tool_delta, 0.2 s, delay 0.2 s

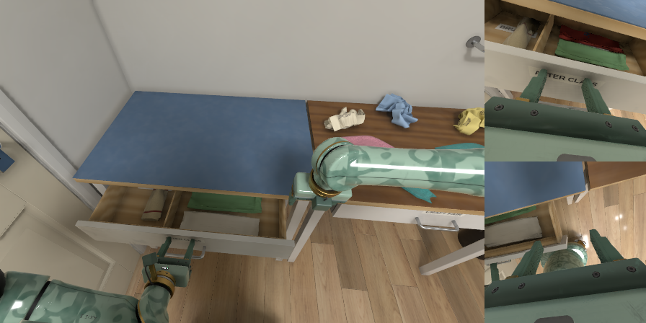R 171 496 282, 2 98 21, 100 0 -10, 80. L -184 657 235, 8 42 90, 100 1 -9, 61. Base. Head 5 50. Camera 1386, 0 77 64, 100 0 0

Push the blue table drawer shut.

R501500501500500500500 L517498532501501499499 B500500500
